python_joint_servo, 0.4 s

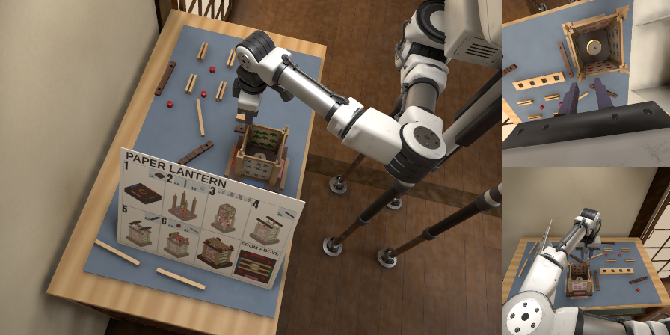R joints -87 104 84 115 -106 -92 -30, 615 199 1024, -5 0 -100, 0 100 0, 30. Torso joints 675. Base. Camera 575 753 1852, 1 -44 -90, -97 -21 10
arm.servo_j([-1.512, 1.807, 1.470, 2.015, -1.852, -1.603, -0.517])
arm.gripper.move(0.030)
torso.move(0.675)
base.move(0.000, 0.000, 0.000)

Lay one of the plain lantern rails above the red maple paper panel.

arm.servo_j([-1.302, 1.762, 1.600, 1.980, -1.800, -1.540, -0.673])
